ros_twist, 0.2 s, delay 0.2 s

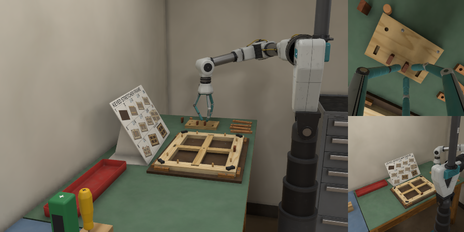R 482 -343 56, 0 0 -100, -100 0 0, 28, tips 0 -20 200, 18 11 199, -17 10 200. Base. Camera 163 1333 556, 28 -92 -27, -96 -28 -2

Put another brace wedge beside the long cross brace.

twist: {linear: {x: -0.001, y: 0.000, z: -0.012}, angular: {x: 0.01, y: -0.03, z: 0.04}}
gripper: {position: 0.028}
thumb: {thumb_x: 0.000, thumb_y: 0.000, thumb_z: 0.000}
index: {index_x: 0.000, index_y: 0.000, index_z: 0.000}
middle: {middle_x: 0.000, middle_y: 0.000, middle_z: 0.000}
cmd_vel: {linear: {x: 0.000, y: 0.000}, angular: {z: 0.00}}
